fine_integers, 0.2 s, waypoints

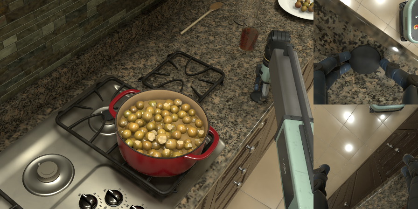R 573 -304 225, 0 0 -100, 0 100 0, 126, tips 0 -75 146, 12 74 147, -12 74 147. L 723 -10 19, 1 0 -100, -97 26 -1, 51, tips 0 34 145, 12 -34 146, -12 -35 146. Camera -240 567 981, 69 -14 -71, -14 -99 5
57279,-30398,22503,4,-31416,0,12610,0,-7487,14559,1151,7361,14675,-1152,7361,14675,72283,-1027,1867,-19104,24857,-110,5139,0,3361,14520,1151,-3432,14618,-1152,-3543,14635

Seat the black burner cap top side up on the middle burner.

57283,-30412,22496,4,-31416,5,12610,0,-7487,14560,1151,7360,14675,-1152,7360,14675,72303,-1061,2081,-19104,24854,-116,4120,0,2769,14465,1152,-3040,14619,-1152,-3043,14635
